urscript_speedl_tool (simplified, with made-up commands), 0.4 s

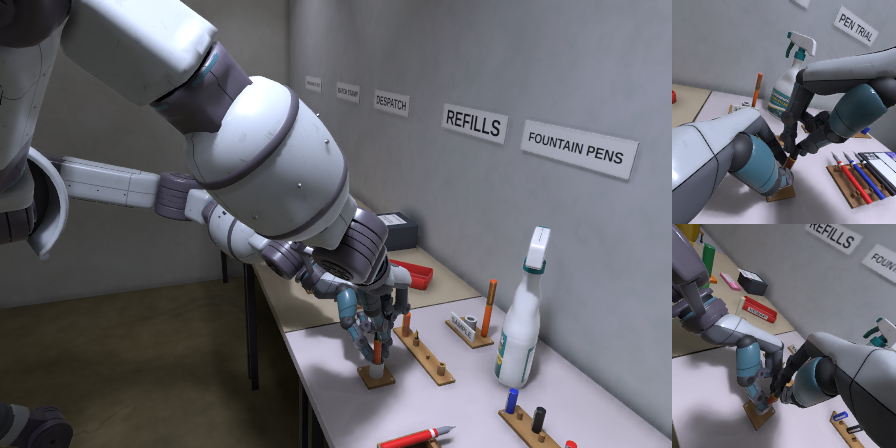R 94 451 659, 4 100 6, 64 -7 77, 0, tips 14 54 153, 31 68 155, 9 55 90. L 89 502 671, 26 64 -72, -94 1 -33, 0, tips 22 -44 153, 24 -71 155, 9 -56 78. Camera 559, 1 36 93, 100 -3 0

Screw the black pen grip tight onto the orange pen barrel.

right: speedl(in_tool([0.000, 0.000, 0.000, 0.00, 0.00, 0.00]), a=5)
right: rq_move(255)
right: set_thumb([0.007, 0.003, -0.006])
right: set_index([-0.007, -0.001, -0.004])
right: set_middle([0.000, 0.001, 0.003])
left: speedl(in_tool([0.000, 0.000, 0.000, 0.00, 0.00, 0.00]), a=5)
left: rq_move(255)
left: set_thumb([0.000, 0.000, 0.000])
left: set_index([0.000, 0.000, 0.000])
left: set_middle([0.000, 0.000, 0.000])
